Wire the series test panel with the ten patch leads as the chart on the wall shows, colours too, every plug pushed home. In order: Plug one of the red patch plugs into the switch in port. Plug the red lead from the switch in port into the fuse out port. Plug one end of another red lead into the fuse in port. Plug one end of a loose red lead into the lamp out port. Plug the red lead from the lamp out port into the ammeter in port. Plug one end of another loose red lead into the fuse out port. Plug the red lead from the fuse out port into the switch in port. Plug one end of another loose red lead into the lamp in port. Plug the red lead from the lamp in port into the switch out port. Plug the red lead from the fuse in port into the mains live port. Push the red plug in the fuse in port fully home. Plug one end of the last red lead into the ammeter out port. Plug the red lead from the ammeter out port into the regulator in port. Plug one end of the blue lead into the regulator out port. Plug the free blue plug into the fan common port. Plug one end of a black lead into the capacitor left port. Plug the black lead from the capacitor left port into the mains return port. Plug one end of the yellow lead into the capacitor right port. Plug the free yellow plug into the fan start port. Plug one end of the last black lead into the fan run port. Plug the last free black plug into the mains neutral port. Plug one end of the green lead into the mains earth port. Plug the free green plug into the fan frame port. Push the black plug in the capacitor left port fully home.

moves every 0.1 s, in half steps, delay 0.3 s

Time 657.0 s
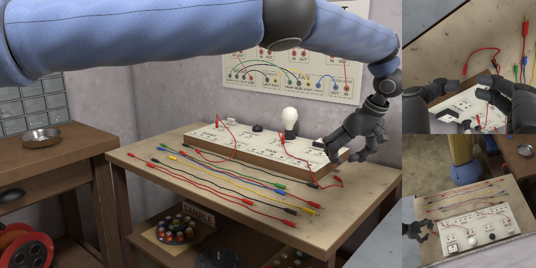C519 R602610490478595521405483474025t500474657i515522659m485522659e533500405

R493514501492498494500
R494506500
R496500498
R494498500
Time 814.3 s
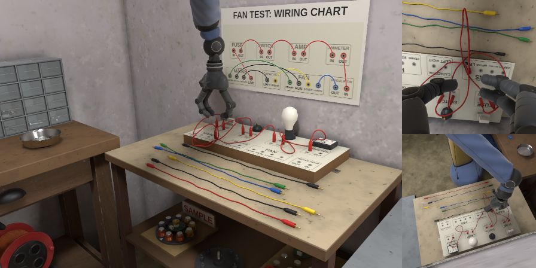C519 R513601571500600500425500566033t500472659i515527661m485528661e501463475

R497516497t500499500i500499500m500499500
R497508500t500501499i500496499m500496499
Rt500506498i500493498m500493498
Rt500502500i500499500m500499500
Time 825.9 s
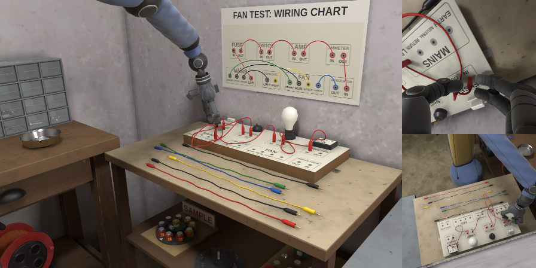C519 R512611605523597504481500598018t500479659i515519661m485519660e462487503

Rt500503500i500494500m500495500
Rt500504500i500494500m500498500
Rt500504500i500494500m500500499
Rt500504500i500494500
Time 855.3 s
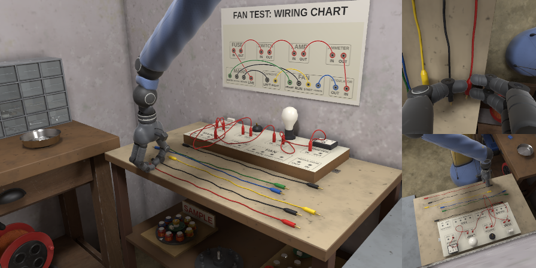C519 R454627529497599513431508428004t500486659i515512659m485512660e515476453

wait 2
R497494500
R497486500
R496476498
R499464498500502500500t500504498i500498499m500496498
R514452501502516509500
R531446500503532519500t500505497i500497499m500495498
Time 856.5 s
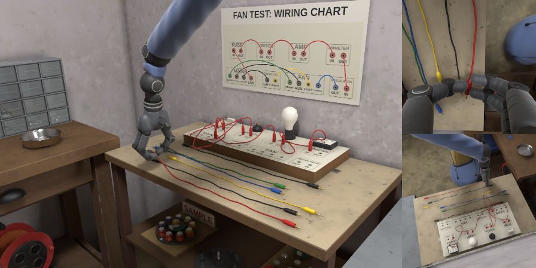C519 R459615529491598516420502441003t500486659i515512660m485512660e520471444

R576480488504556539500
R578484487502556537500t500508495i500495497m500493496
R581486484502556537500
R581488482502554537500
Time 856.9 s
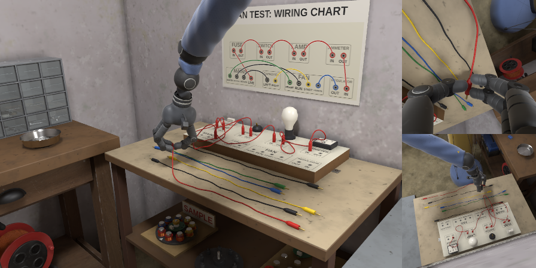C519 R478609527471592527405475483003t500486659i515512660m485512660e531474413

R581490482502554537500t500509495i500494497m500491496
R581490482502554537500e499530415
R583490480502554537500t500510494i500493496m500491495e496526417
R583490480502554537500e494528424
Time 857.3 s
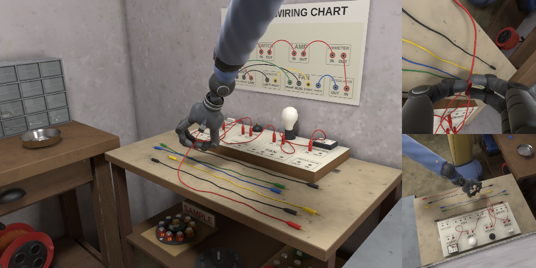C519 R496606524461582543417449523003t500486659i515512659m485512660e533481391

R581490479504552539500t500511493i500492496m500490494e491532430
R580490480505552537500e487534432
R581492479505552537500e486532436
R580492480507550539500t500513492i500491495m500489494e485532445
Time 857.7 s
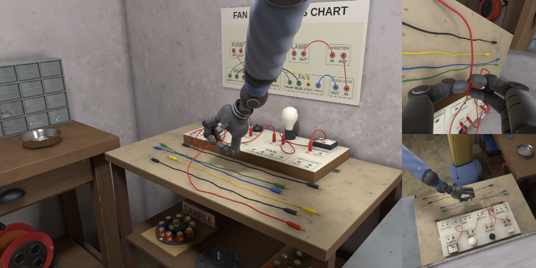C519 R515604521460570559451429550003t500486659i515511659m485512661e532487374

R580490483507550539500
R581492484508550540500t500514492m500488494
R579492486509550542500
R578492487509550542500t500515491i500489494m500487493
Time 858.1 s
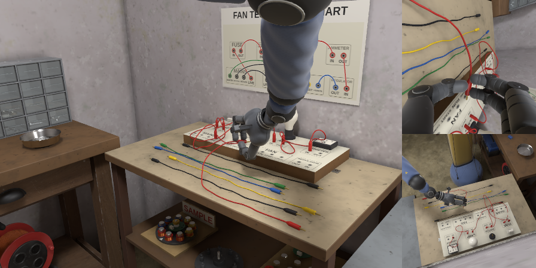C519 R534602517467557575496419559002t500487659i515511660m485512661e529492362

R578490490512550542500
R576490494513548541500t500515490i500488493m500485492
R576492497516548541500e480546488
R572492499518548543500t500516489i500487493
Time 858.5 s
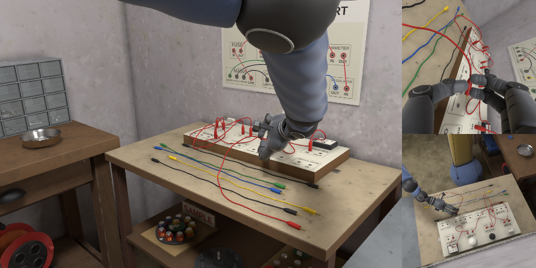C519 R553600515482544588543423547002t500487659i515511660m485512661e525500353

R572492502520546543500t500517489m500484491
R570492509523546543500
R567494514523546543500
R568496519526546543500
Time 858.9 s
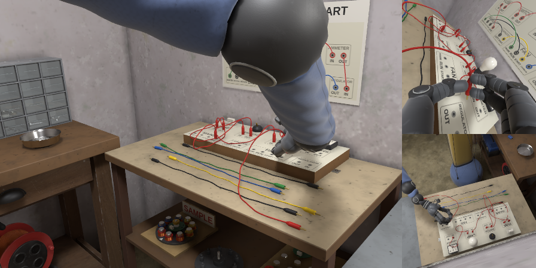C519 R571598514502530595578440517002t500487659i515511660m485512661e521510351

R563500525529544544500e467578541
R558506529529542541500e466580552
R547512531525538533500e465576555
R532520528520530527500
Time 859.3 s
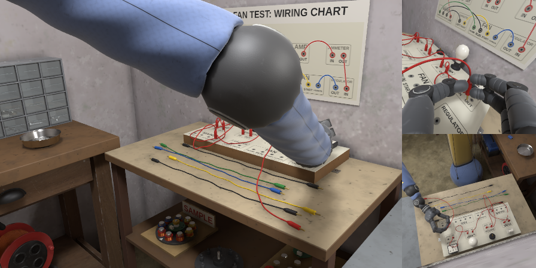C519 R588597518525517595594471480002t500487659i515511660m485512661e515524355

R517520520515520518500
R506522513509512511500
R499516508505508506500
R495508504
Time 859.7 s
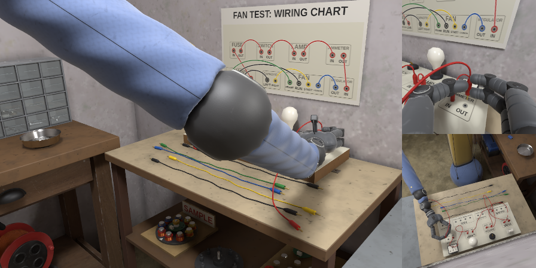C519 R597600523541510591591495459002t500487659i515511660m485512661e510534363

R494502502t500513491i500490494m500487493
hold
hold
R497498500
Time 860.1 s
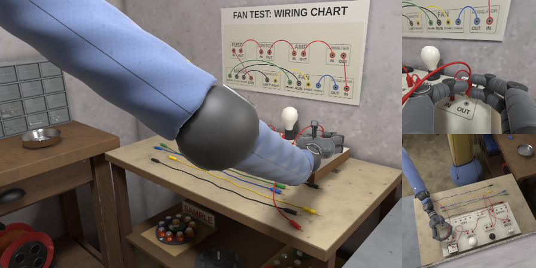C519 R598604524545509589589500455002t500487659i515511660m485512661e506540367

hold
R497496500
hold
hold
hold
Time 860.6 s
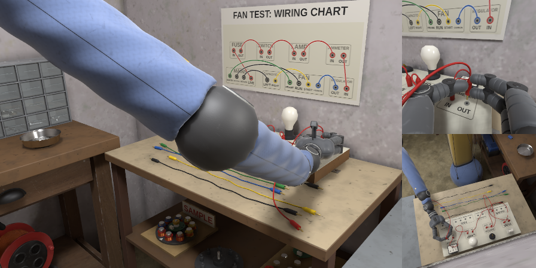C519 R598605524545509589589500455002t500487659i515511660m485512661e506540367

hold
R497494500
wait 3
R494500500498500494500
R492504499495500488500
R493508501
R498508501
R500506503
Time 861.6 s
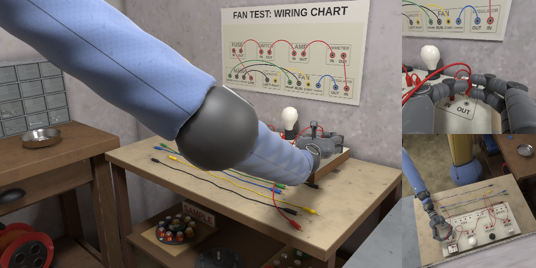C519 R597605524545509589589497455002t500487659i515511660m485512661e506540367

R498502504
R498500504
R500500503
R498500501
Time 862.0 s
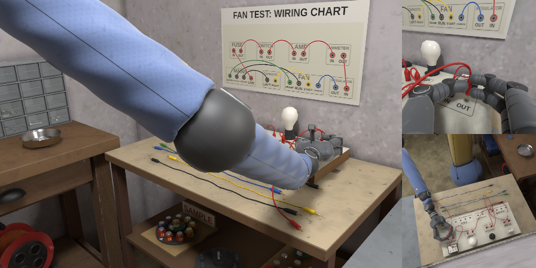C519 R598607525545509589589494455002t500487659i515511660m485512661e505542369

R497500500
R497500500
R497500500
hold
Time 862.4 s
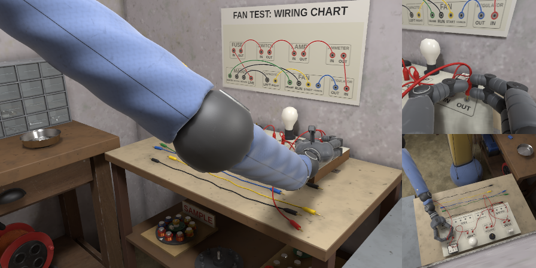C519 R598608525545509589589495455002t500487659i515511660m485512661e505542370

R497498500
hold
hold
R496496498
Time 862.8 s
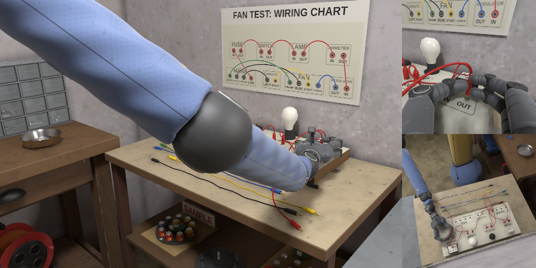C519 R598609525545509589589495455002t500487659i515511660m485512661e505543371

R495496497
R495498497
Rt500514491
R495500497t500515490i500488493m500485492
R496502498t500517489m500484491
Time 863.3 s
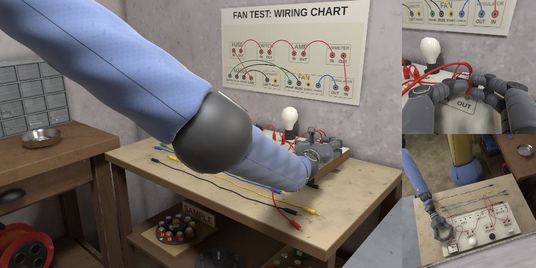C519 R598609525545509589589494455002t500487659i515511660m485512661e505543371

R496504498t500518488i500486492m500483490
R496504498
hold
R497502497
hold
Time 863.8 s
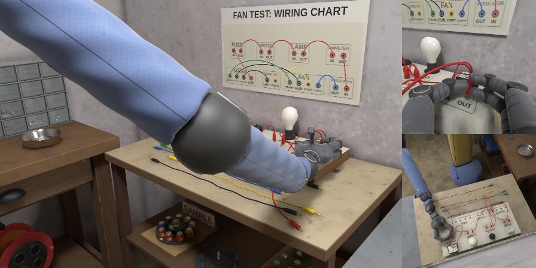C519 R598610525545508589589494455002t500487659i515511660m485512661e504543371

hold
hold
R497496500
R497494500
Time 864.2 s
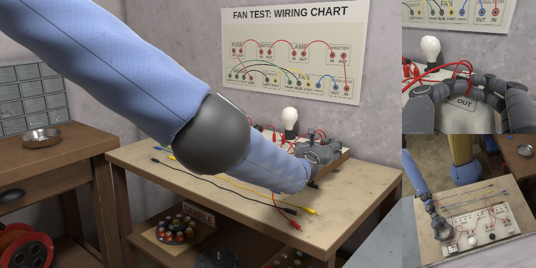C519 R598610525545508589589495455002t500487659i515511660m485512661e504544371

Rt500512491i500491494m500488493
Rt500502497i500500498m500498497
Rt500494499i500506500m500505499
Rt500493500i500508500m500507499
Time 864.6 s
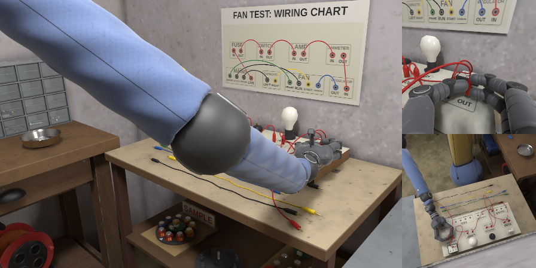C519 R598610525545509589589495455002t500487659i515511660m485512661e504544371

Rt500492500i500508500m500507499
Rt500497500i500504500m500504500
Ri500501500m500501500
R497496500500498500500i500499500
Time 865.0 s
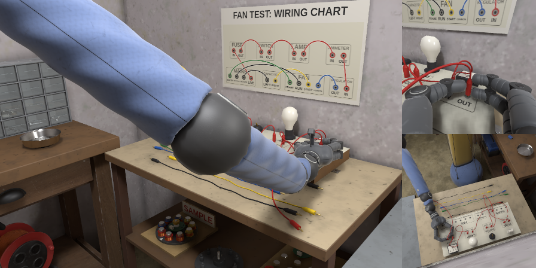C519 R598610525545509589589494455014t500481659i515518660m485518660e504543371

R498494501498492504500m500499500
R501494502498484507500e519476513
R503494500496480508500
R500494500496482508500
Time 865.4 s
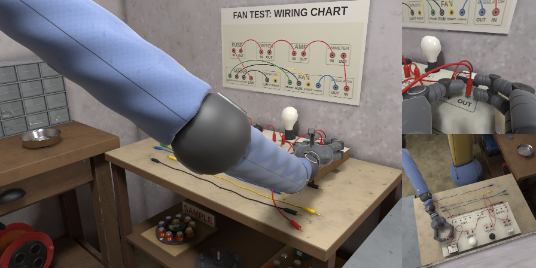C519 R598610525543510590590496457016t500480658i515518660m485519660e505542371

R500494503497488505500
R498494504
hold
hold
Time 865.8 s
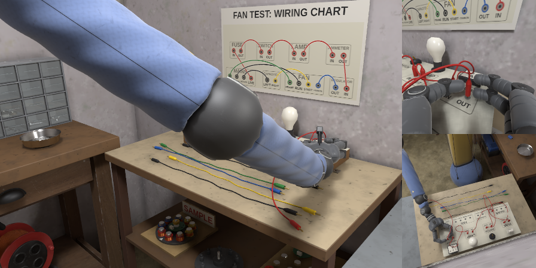C519 R598610526532513594595500468015t500480658i515518660m485518660e509538372

R499496498t500504500i500496500m500496500
Rt500505500i500495500m500495500
hold
Rt500504500i500495500m500495500
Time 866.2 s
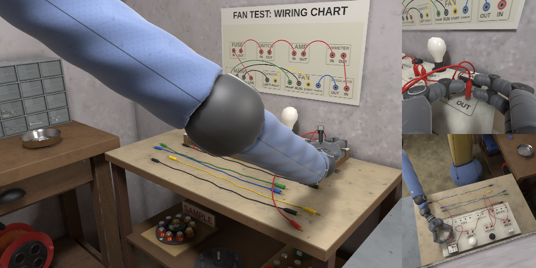C519 R598610526530514594595500469014t500481658i515517660m485518660e509537373

Rt500498500i500495500m500501500
Ri500495500m500501500
Ri500495500
Ri500495500
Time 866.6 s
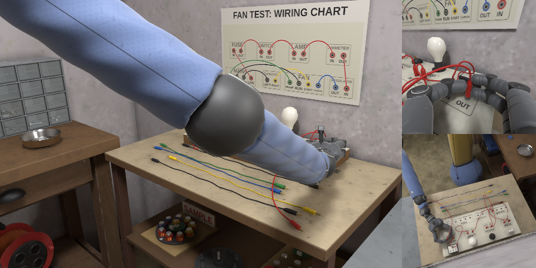C519 R598610526530514594595500469006t500484659i515512660m485514661e509537373

Ri500494500
Rt500505498i500497498m500497499
Rt500512495i500493495m500491496
Rt500518490i500488491m500487493
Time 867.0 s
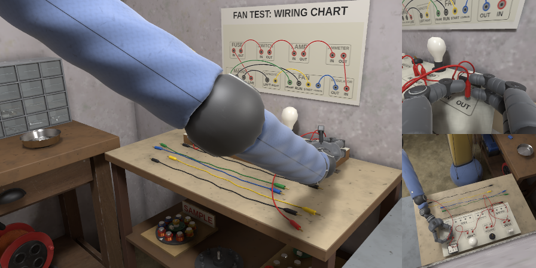C519 R598610526530514594595500469008t500481659i515508661m485515660e509537373

Rt500518490i500486491m500487493
Rt500517490
Ri500485491
Rm500487493
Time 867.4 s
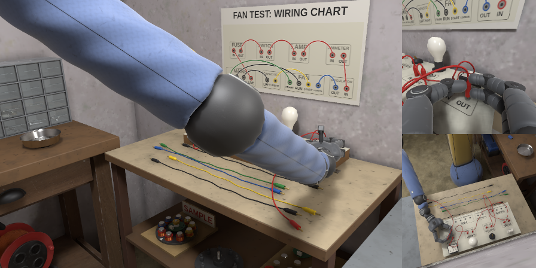C519 R598610526530514594595500469002t500485658i515508660m485512659e509537373

hold
hold
R497502500
R497508500
R494514500
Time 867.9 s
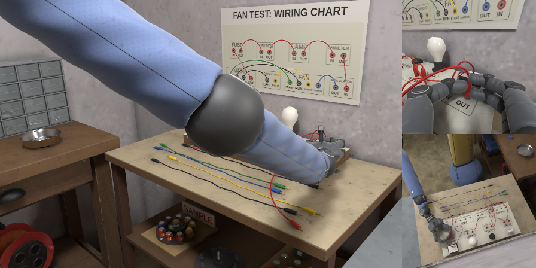C519 R598610526531514594595500469002t500486658i515508660m485512659e509537373

R496518501
R496518501
R496520501
hold
